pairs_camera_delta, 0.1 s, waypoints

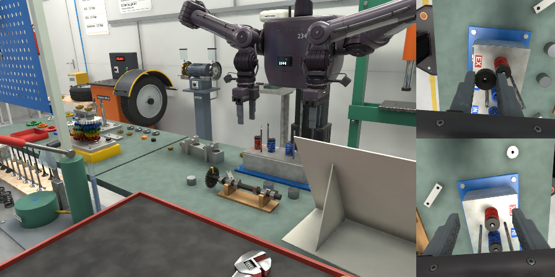R 143 -74 1145, 6 95 32, 65 -28 71, 64. L 356 -50 1029, 5 95 32, -62 28 -74, 25. Base. Camera 1360, -5 -95 -32

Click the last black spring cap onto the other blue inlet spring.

R: position x=-73 y=+19 z=+60 rotation rx=+0.1 ry=+2.6 rz=+1.2 | L: position x=-38 y=-19 z=+3 rotation rx=+0.3 ry=-0.4 rz=+0.0 grip=-25 | base forward=+0 left=+0 turn_left=+0.0
